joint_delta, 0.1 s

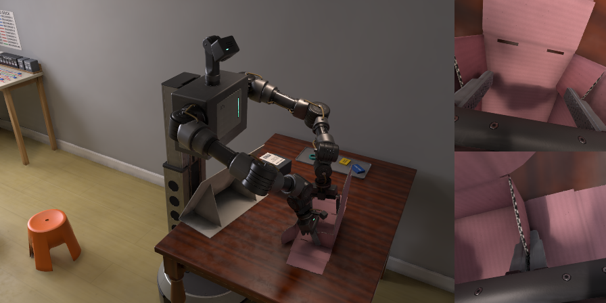R joints 79 14 -115 83 -47 -32 -30, 615 -113 18, 47 4 -88, 9 -100 0, 3. L joints 79 5 -100 70 -73 -15 69, 581 62 53, 16 1 -99, 98 8 16, 108. Torso joints 749. Base. Camera 921 -1431 1184, -42 76 -50, 87 49 1

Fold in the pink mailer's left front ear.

R495496498486502510493501 L500498499494502502496501 B500500500
